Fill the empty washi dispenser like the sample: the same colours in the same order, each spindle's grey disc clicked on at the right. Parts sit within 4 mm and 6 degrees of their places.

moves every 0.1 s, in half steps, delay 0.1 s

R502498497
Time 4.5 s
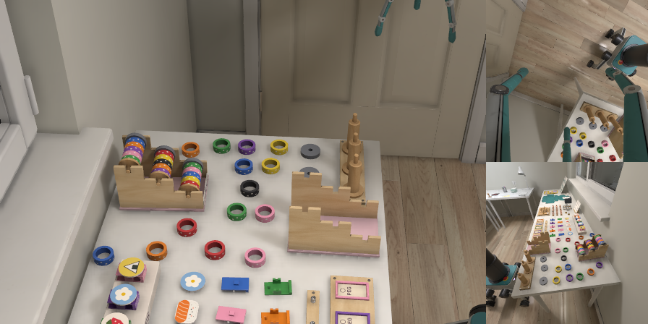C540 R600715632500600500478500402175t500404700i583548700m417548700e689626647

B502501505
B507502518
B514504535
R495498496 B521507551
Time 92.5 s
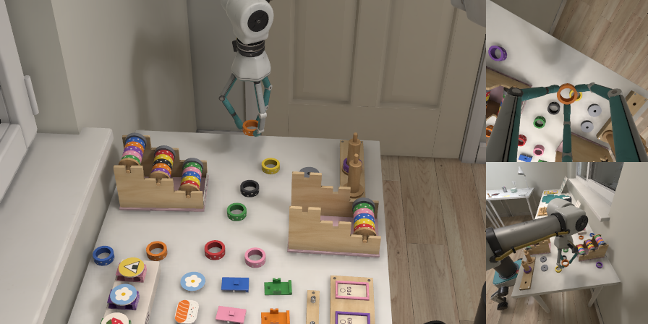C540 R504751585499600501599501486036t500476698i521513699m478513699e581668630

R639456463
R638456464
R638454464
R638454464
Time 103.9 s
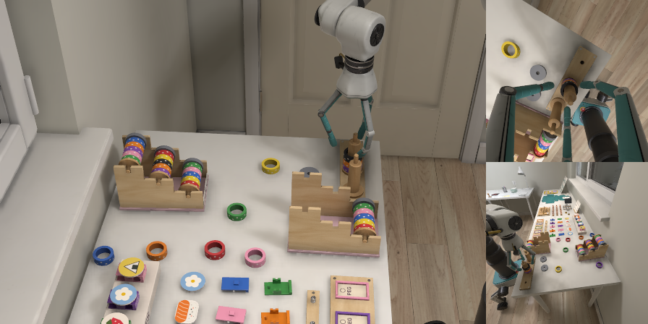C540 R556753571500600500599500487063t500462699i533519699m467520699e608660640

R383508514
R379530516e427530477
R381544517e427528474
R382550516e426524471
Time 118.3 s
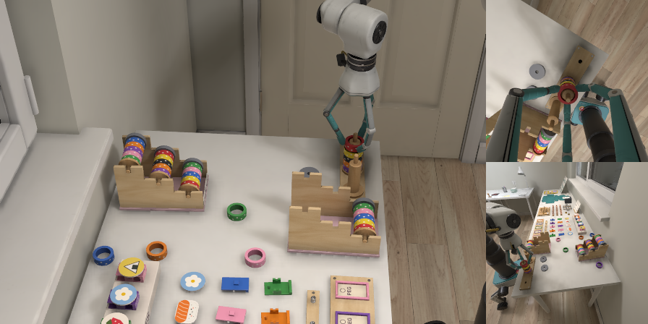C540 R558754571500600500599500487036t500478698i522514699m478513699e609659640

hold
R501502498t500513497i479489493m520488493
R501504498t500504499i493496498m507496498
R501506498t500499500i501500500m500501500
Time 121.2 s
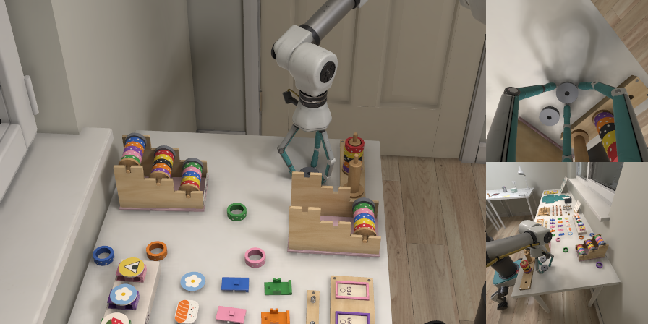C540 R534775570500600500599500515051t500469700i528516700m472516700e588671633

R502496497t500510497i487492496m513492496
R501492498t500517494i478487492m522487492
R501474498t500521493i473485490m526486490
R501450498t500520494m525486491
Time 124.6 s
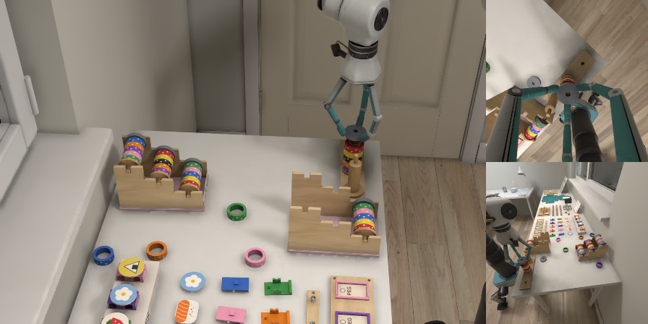C540 R558746570500600500600500507039t500475698i524514699m478514699e610658640

hold
R501498498
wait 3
R502504497t500521494i467482486m531485488
R502512497t500530489i456476478m541479481
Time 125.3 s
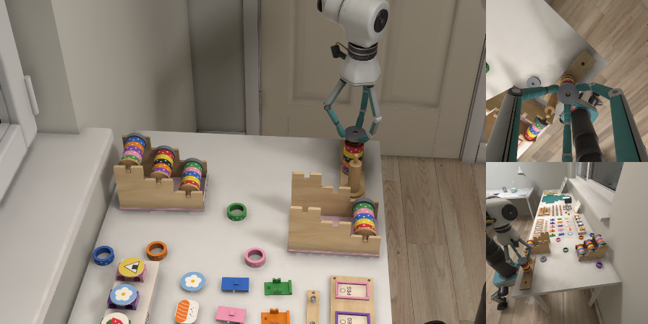C540 R558747570500600500600500507039t500475698i524514699m478514699e610658640

R502518497t500532489i455475478m543478480
R501520498i455474477
R501522498t500530489i455473477
R501522498
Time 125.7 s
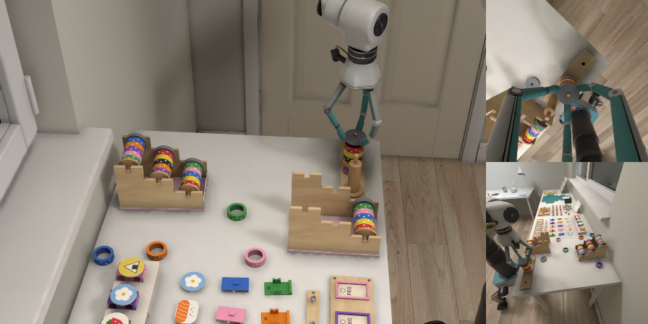C540 R558749570500600500600500507038t500477698i523515699m478514699e609659640

R501522498
R503526500i456474478m543478480
R503526500
R503526500t500532488i456474480m541475481
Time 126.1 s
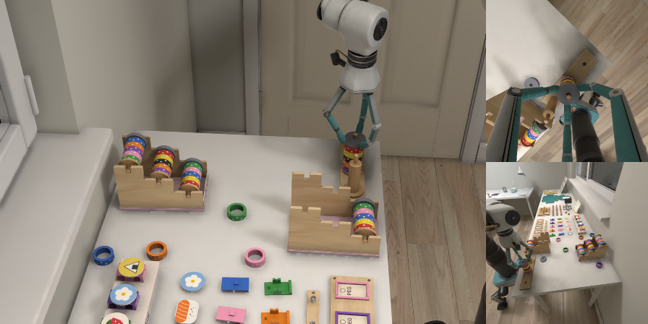C540 R558751570500600500600500507038t500477697i524515698m479514698e608659640

R502526501
R502524501
R502516501
R503506500
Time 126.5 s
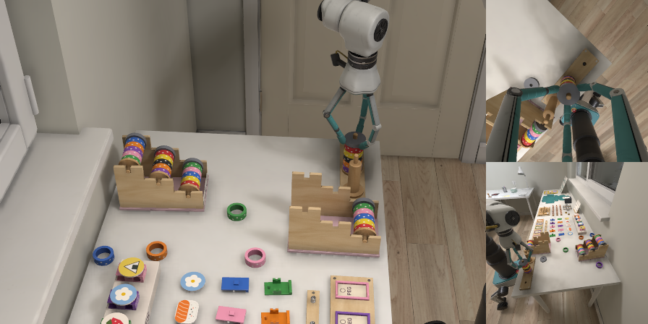C540 R558752570500600500600500507038t500477697i524515698m479513698e608659640

R503498500
R503490500
R503488500
R503484500
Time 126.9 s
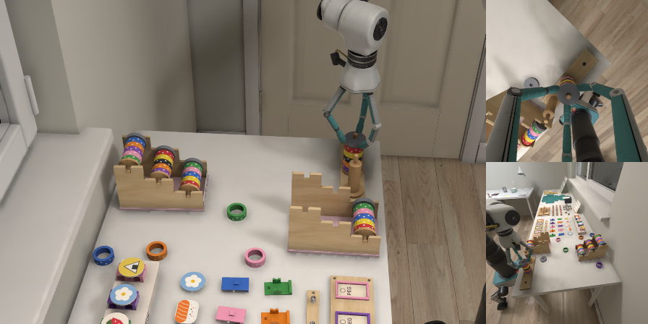C540 R558751570500600500600500507038t500477697i524515698m478513698e609659640

hold
hold
hold
hold
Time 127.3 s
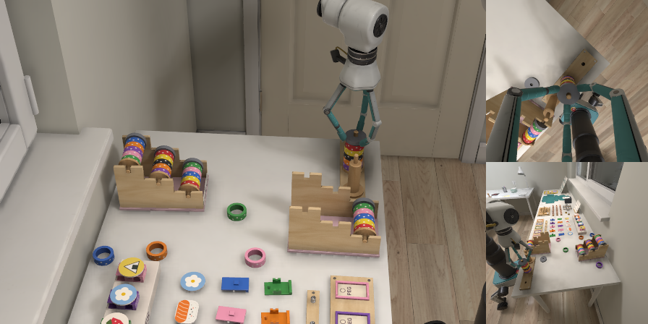C540 R559750570500600500600500507038t500477697i523515698m478513698e609659640

R501504496t500524492i467479486m533481486
R501510496t500508498i488492497m512493497
Rt500499500i500500501m499500500
R501506498t500499500i501501500m499500500
R503500500t500499500i501501500m499500500
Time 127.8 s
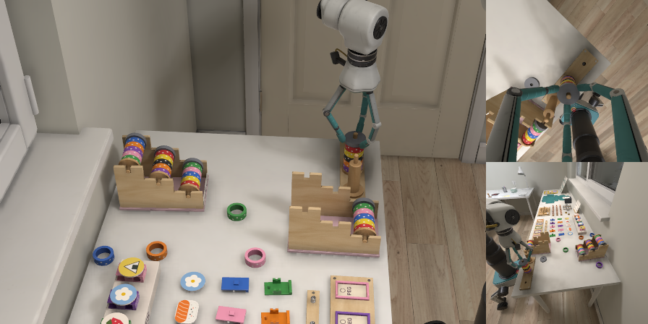C540 R558751570500600500600500507041t500476697i524516699m477514699e609659640

R503494500t500499500i501501500m499501500
R502480501499504502500t500494500i505502500m495503500
R501464506496510499500t500485501i510505500m488507500
R499456514487532497500t500481501i515507500m485509500e558484509
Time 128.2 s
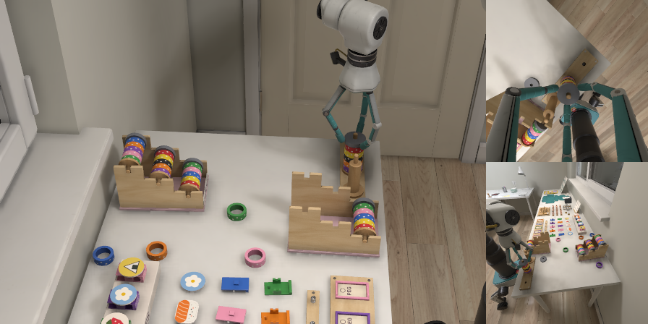C540 R558750570500600500600500507046t500473698i526517699m474515699e609659640

R496460522476554492500t500485501i511505500e574482509
R494470528469572489500t500493501
R493480530465580483500m498501501
R494490531466580479500
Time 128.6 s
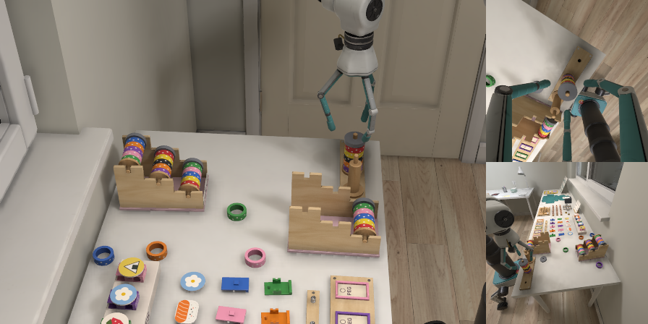C540 R558744573502599489598496483081t500453699i540523699m460524699e619656641

R493496530467580474500
R494502528467578470500
R495504526467578467500t500499500
R493508525470576464500
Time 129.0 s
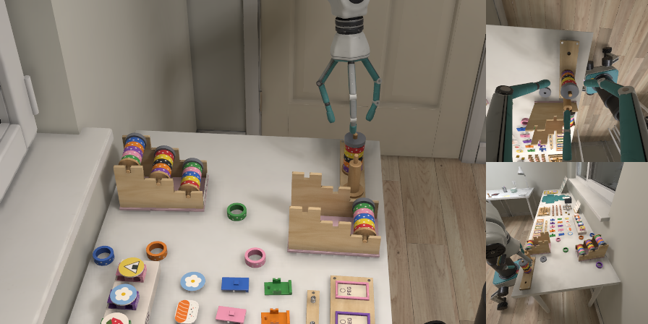C540 R557743576506595469580477444081t500453699i541523699m459524700e628653642

R493510525470574460500e513500500
R496514522471572455500e503506500
R496516522469570451500e494508501
R495518519472568448500e484510501
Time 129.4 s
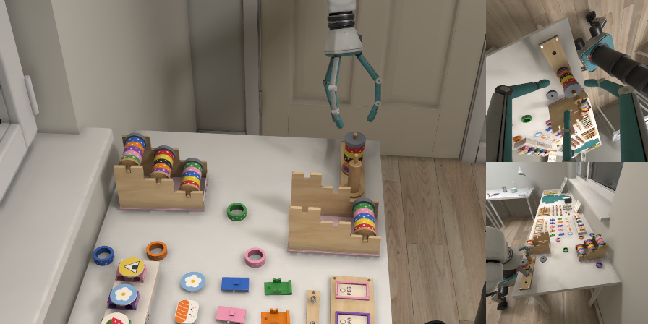C540 R556744579508586450543451424082t500452699i541523699m459524700e630653642

R497518518471566445500
R498522516472562441500
R497522518472558438500
R496524515474554435500
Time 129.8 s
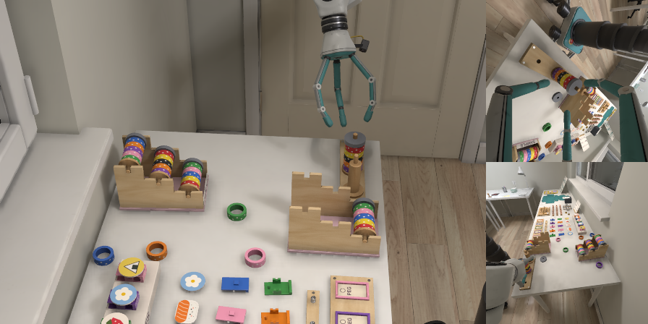C540 R555747581511573433496433426082t500452699i541523699m459524700e628654642

R497526513474552432500
R498528509476548429500
R498530509476546426500
R500530507475542423500
